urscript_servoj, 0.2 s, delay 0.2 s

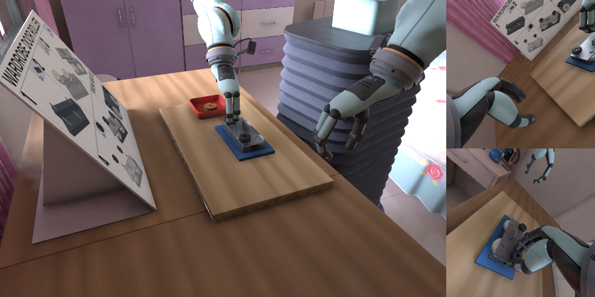R joints 81 28 -96 85 72 -33 33, 477 56 58, 0 -1 -100, 44 90 -1, 16, tips 12 24 104, 20 52 105, 6 54 105. L joints 47 86 -63 115 61 -45 61, 473 335 128, 0 0 -100, -98 21 0, 33, tips 13 -16 105, 20 -62 105, 5 -62 105. Torso joints 254. Base. Camera 838 569 392, -46 -69 -55, -83 56 0
servoj([1.4141, 0.4880, -1.6749, 1.4751, 1.2553, -0.5725, 0.5716]) # right
rq_move(204) # right
set_thumb([0.012, 0.024, 0.104]) # right
set_index([0.020, 0.052, 0.105]) # right
set_middle([0.006, 0.054, 0.105]) # right
servoj([0.8224, 1.4937, -1.1025, 2.0031, 1.0619, -0.7804, 1.0687]) # left
rq_move(150) # left
set_thumb([0.013, -0.016, 0.105]) # left
set_index([0.020, -0.062, 0.105]) # left
set_middle([0.005, -0.062, 0.105]) # left
set_torso([0.254])
set_base([0.000, 0.000, 0.0000])

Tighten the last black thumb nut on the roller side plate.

servoj([1.2017, 0.3647, -1.4236, 1.5673, 0.8733, -1.4016, 1.7796]) # right
rq_move(252) # right
set_thumb([0.014, 0.039, 0.100]) # right
set_index([0.019, 0.046, 0.103]) # right
set_middle([0.005, 0.044, 0.102]) # right
servoj([0.8220, 1.4939, -1.1026, 2.0025, 1.0617, -0.7792, 1.0680]) # left
rq_move(149) # left
set_base([0.000, 0.000, 0.0001])
